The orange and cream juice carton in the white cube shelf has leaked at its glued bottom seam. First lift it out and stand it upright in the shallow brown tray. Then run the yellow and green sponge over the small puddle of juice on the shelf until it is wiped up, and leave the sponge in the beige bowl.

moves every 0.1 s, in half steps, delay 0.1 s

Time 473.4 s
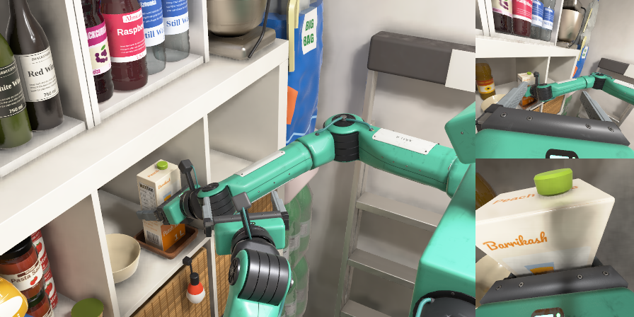C532 R443704528424537553557500582085e564672549 L497648453486507599599500514110e488719347

R504498501500500500522
hold
hold
hold
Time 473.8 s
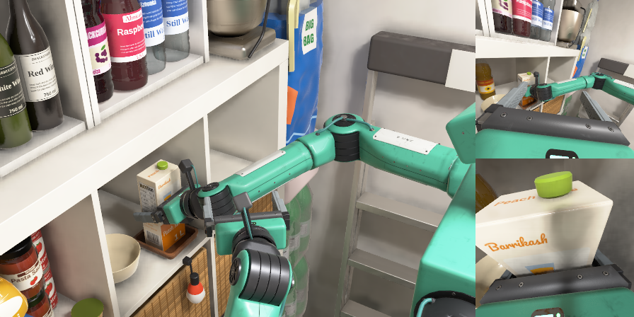C532 R443703528423537553557500582107e564672549 L498648453486507599599500514110e488719347

R506500499
R525498486
R548494472498502500500
R573492454498504498500
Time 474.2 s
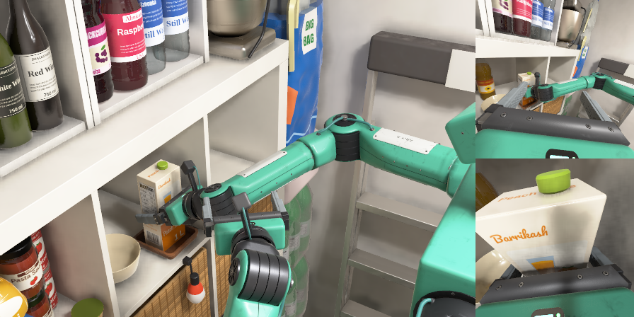C532 R447703525424538553557500582107e565672551 L497648453486507599599500514110e488719347

R587490442497506495500e505472507
R598492438492512490500e496454499
R602492451488520486497e494468497
R605496490489522484500e517490519
